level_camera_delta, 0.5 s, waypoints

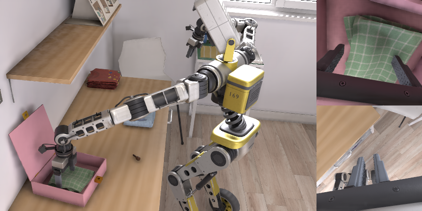R 231 752 1802, -25 95 17, 58 0 81, 18. L -317 966 979, -3 100 -1, 26 1 97, 96. Base. Camera 1002, 3 53 85, 100 -6 0

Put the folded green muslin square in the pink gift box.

L515478529499500499500 B500500500
